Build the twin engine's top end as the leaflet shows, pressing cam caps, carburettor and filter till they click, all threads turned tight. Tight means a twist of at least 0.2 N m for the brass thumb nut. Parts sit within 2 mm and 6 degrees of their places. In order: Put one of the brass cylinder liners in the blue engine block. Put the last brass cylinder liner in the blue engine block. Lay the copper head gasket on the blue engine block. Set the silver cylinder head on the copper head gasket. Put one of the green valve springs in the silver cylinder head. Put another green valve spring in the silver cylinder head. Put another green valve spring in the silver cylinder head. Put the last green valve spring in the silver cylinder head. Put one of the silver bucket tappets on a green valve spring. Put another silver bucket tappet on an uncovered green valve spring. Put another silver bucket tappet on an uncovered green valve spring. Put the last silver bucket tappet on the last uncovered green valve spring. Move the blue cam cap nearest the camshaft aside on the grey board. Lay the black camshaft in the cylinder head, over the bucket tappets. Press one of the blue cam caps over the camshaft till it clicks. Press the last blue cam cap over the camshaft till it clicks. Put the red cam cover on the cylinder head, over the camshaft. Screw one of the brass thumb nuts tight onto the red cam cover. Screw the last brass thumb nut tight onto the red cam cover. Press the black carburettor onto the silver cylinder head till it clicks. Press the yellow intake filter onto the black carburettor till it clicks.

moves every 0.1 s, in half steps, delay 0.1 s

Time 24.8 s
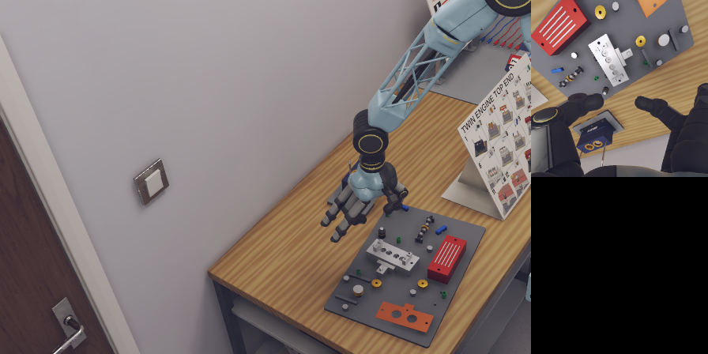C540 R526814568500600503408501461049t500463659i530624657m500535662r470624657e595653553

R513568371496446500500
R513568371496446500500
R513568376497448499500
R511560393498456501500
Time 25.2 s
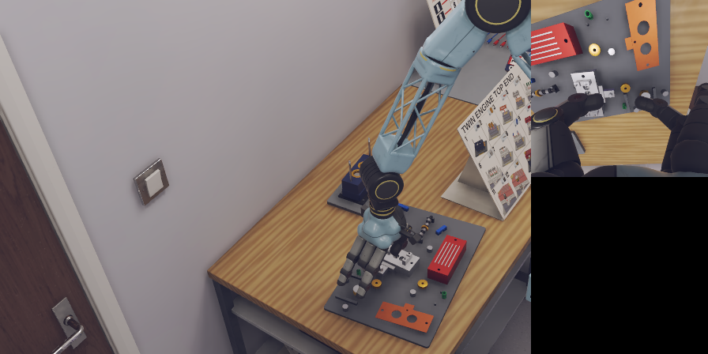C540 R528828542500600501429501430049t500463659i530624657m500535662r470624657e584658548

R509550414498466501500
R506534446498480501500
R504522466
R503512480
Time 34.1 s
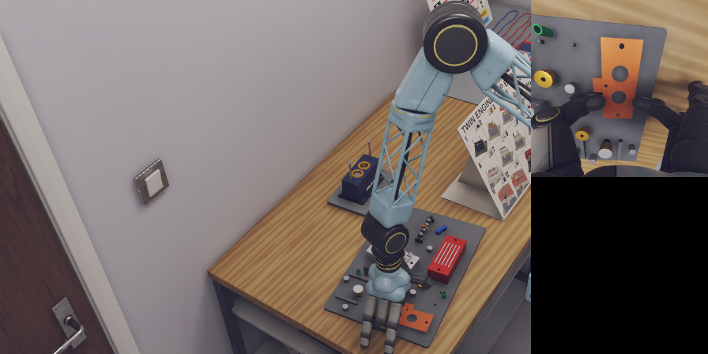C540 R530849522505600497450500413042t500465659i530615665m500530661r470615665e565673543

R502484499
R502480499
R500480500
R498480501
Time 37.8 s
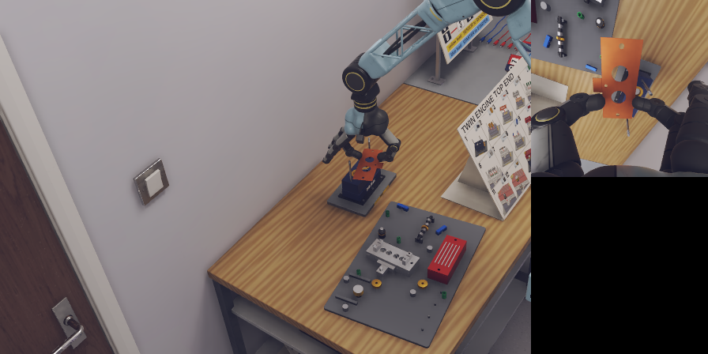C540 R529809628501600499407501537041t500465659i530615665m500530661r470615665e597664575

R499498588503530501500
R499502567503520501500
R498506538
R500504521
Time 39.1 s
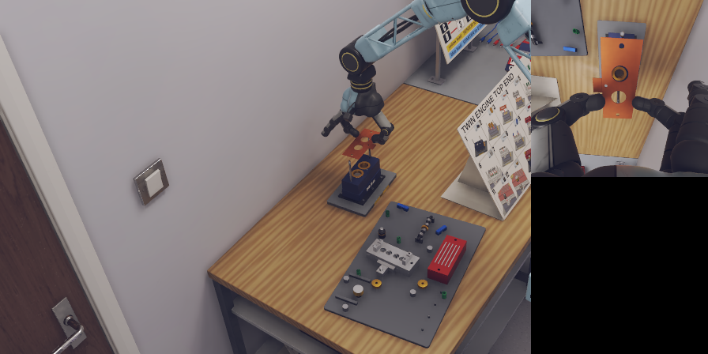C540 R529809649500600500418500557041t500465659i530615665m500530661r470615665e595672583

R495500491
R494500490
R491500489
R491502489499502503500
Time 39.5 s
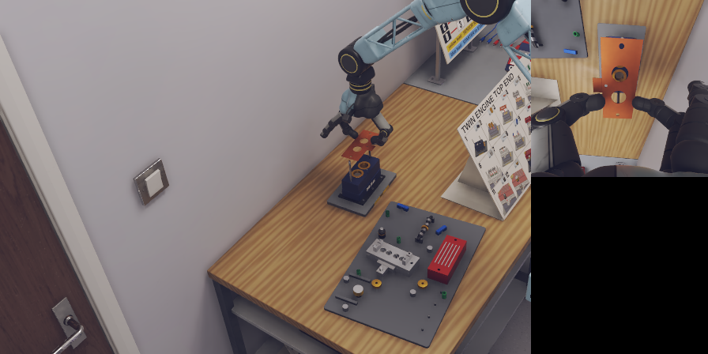C540 R528809647500600500418500557041t500465659i530615665m500530661r470615665e595672582

R493502492
R500502496
R499502498
R500506500
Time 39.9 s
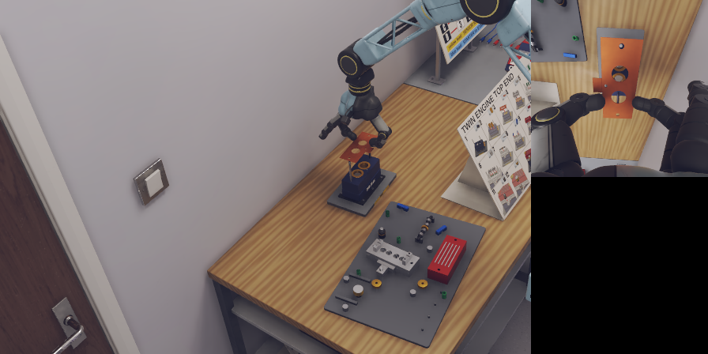C540 R527810646499600500418499558041t500465659i530615665m500530661r470615665e594672582

R500508500
R502510499
R500510500
R500510500
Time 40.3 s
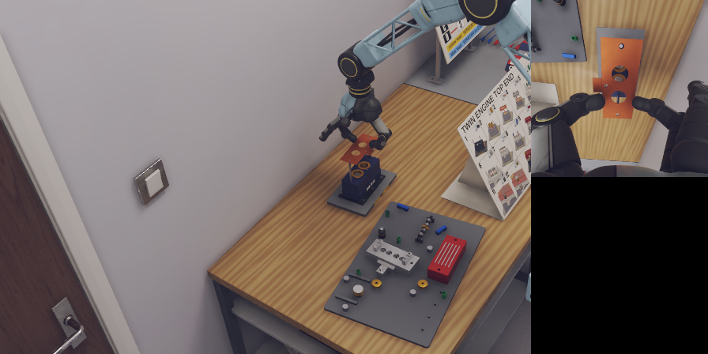C540 R527812646499600500418499558041t500465659i530615665m500530661r470615665e594673582

R500510500
R500510500
R500510500
R500512500
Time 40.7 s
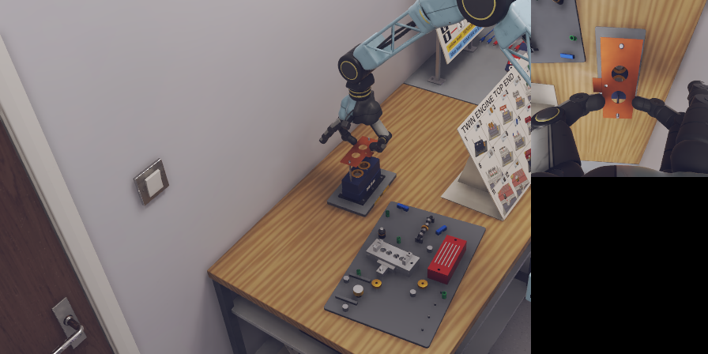C540 R526814646499600500418499558041t500465659i530615665m500530661r470615665e593674583

R500512500
R500512500
R500512500
R502512499
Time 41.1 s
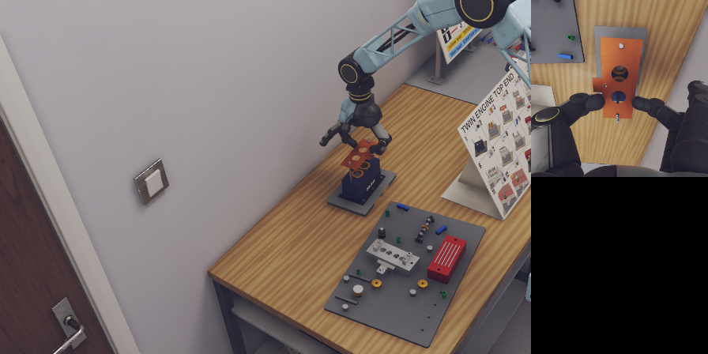C540 R526816646499600500418499558041t500465659i530615665m500530661r470615665e593675584

R502512499
R500510500
R500510500
R500510500
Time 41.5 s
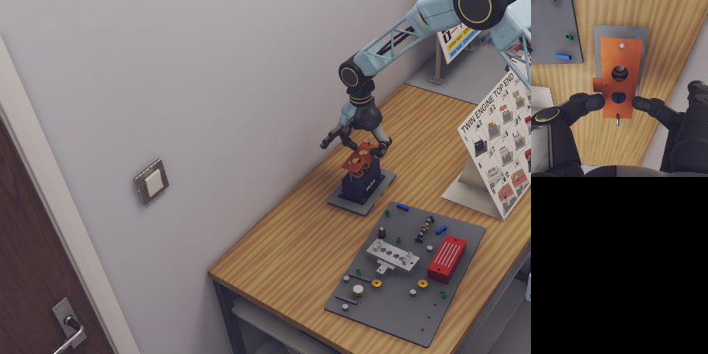C540 R527819646499600500418499558041t500465659i530615665m500530661r470615665e592676585

R500510500
R500510500
R500512500
R500512500
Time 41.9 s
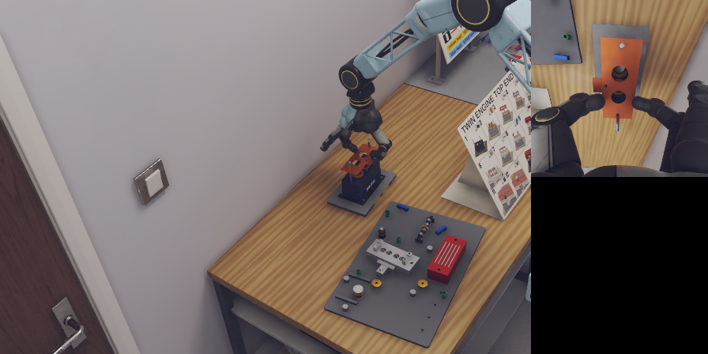C540 R527821646499600500418499558041t500465659i530615665m500530661r470615665e591677585

R500512500
R500510500
R502510499
R500510500
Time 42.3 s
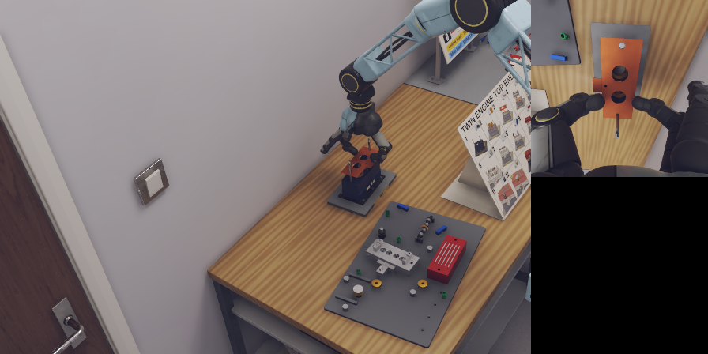C540 R526824646499600500418499558041t500465659i530615665m500530661r470615665e591679586

R500512500
R500512500
R502510499
R500510500
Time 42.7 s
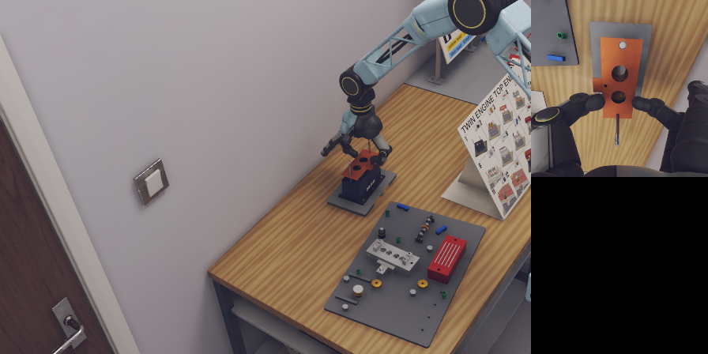C540 R527826646499600500418499558041t500465659i530615665m500530661r470615665e590680587

R500510500
R500512500
R500512500
R500512500
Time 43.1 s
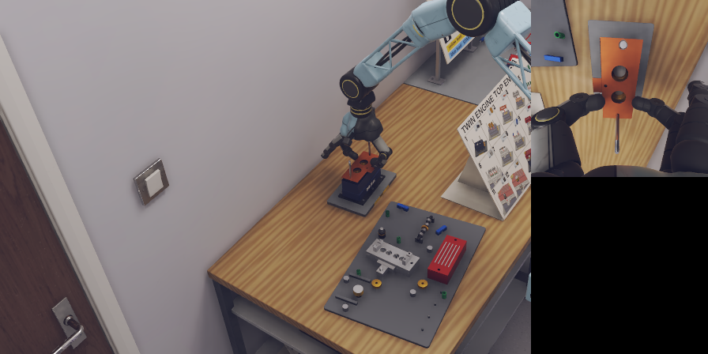C540 R527828646499600500418499558041t500465659i530615665m500530661r470615665e589681587

R500510500
R502510499
R502508499
R500500500
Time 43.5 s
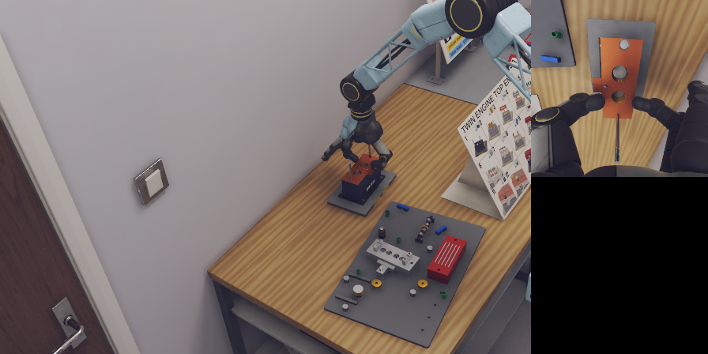C540 R527830646499600500418499558042t500465658i530615665m500530661r470615665e589682588

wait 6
Rt500499504i500501499m500498503r500501499
R500498500t500478517i500505496m500522517r500505496
R502498499t500456519i500509493m500544519r500509493
R503504496t500451515i500509493m500556512r500508493
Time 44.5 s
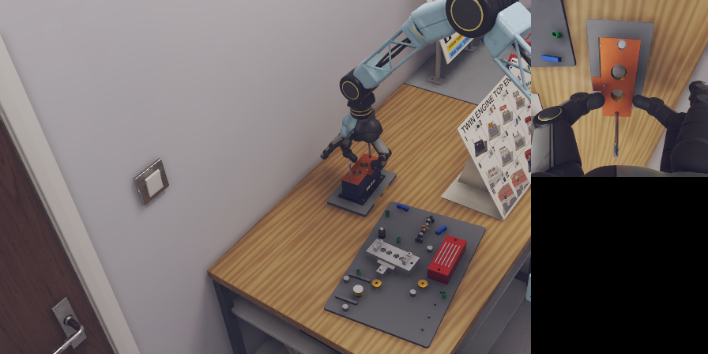C540 R526828646499600500418499558057t500460667i530618663m500541673r470618663e589682588

R500502500t500464503r500505496
R500482500t500479497m500518497
R500472500m500506499
R500462500
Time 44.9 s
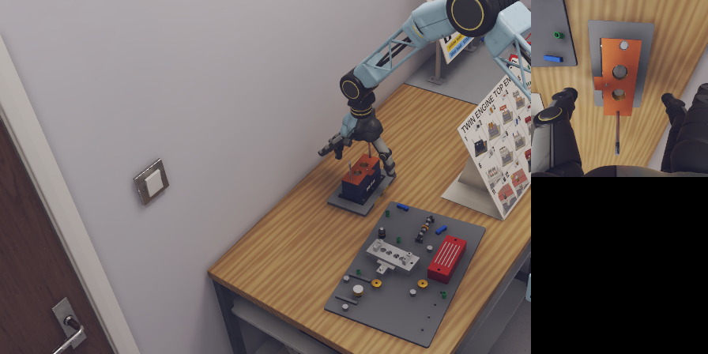C540 R527828646499600500418499558152t500412677i530625657m500587678r470625657e589681587

R501446497
R501430493t500499500
R503422480
R501420469
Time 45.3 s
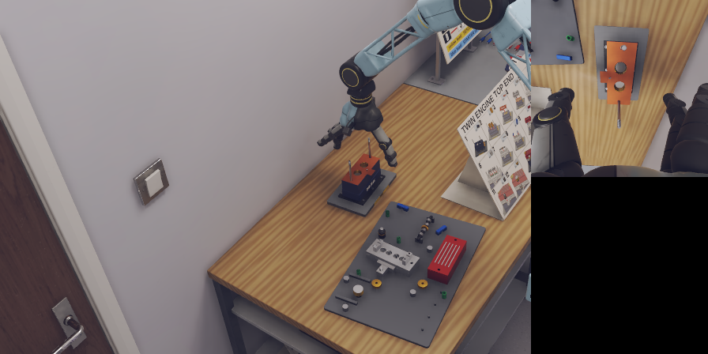C540 R527817645499600500418499558152t500409676i530625657m500589678r470625657e592676584

R504430454499502498500
R505444444
R508464429499504498500
R509478417
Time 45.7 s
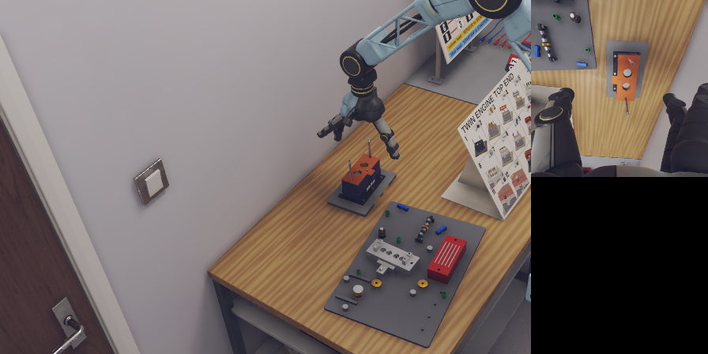C540 R528804635499600500419499559152t500409676i530625657m500589678r470625657e596665575

R508494408500502500500
R508506408500502500500
R508516408
R509524410
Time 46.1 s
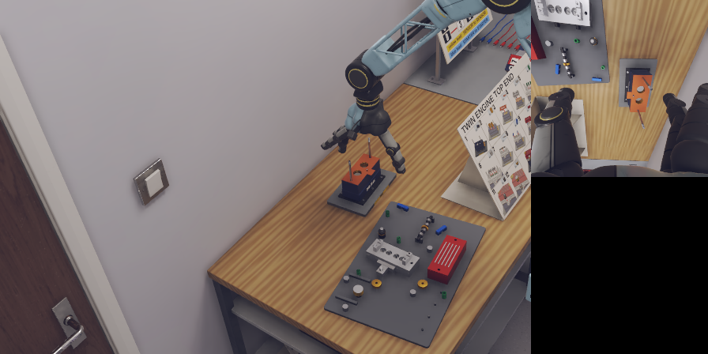C540 R529803617499600501420499560152t500409676i530625657m500589678r470625657e598657565

R508530413500502500500
R508536413
R509538414500502500500
R509540417500502500500
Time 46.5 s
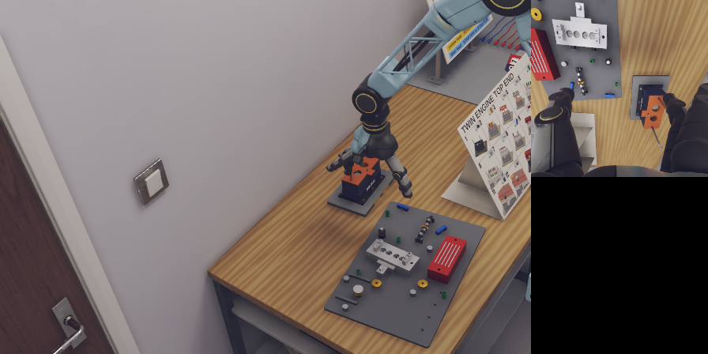C540 R531809600499600501421498561152t500409676i530625657m500589678r470625657e597654558

R510544419
R508548420499502498500
R509552422499502498500
R507554423498502501500
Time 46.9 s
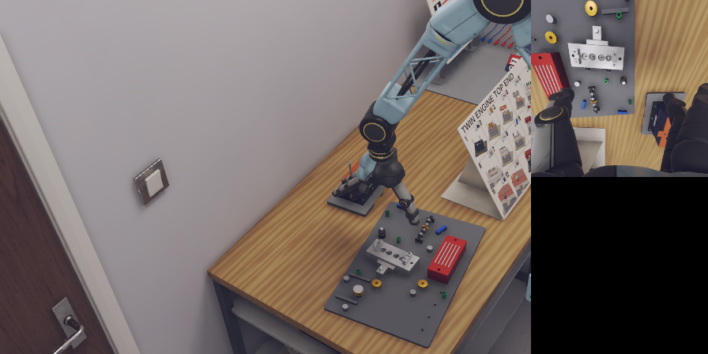C540 R533819583499600501422499562152t500409676i530625657m500589678r470625657e592654552

R508556424498502501500
R507556430500502500500
R505548447500502500500
R504536466
